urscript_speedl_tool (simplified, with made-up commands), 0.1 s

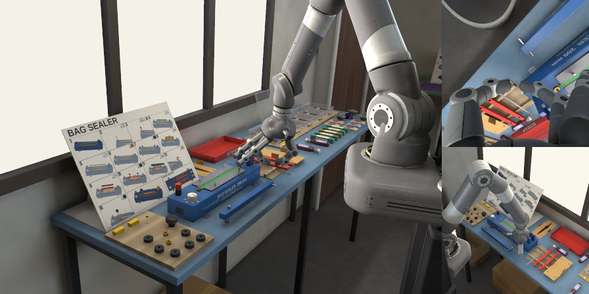R 191 530 1315, -10 99 2, -98 -10 -16, 14, tips 0 -20 158, 30 124 158, 0 17 160, -30 124 157. Base. Camera 595, 1 34 94, 100 -3 0

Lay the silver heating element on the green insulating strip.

speedl(in_tool([-0.036, -0.150, 0.043, -0.04, 0.20, -1.37]), a=5)
rq_move(231)
set_thumb([0.000, 0.000, 0.000])
set_index([0.000, 0.000, 0.000])
set_middle([0.000, 0.000, 0.000])
set_ring([0.000, 0.000, 0.000])
set_base([0.000, 0.000, 0.00])
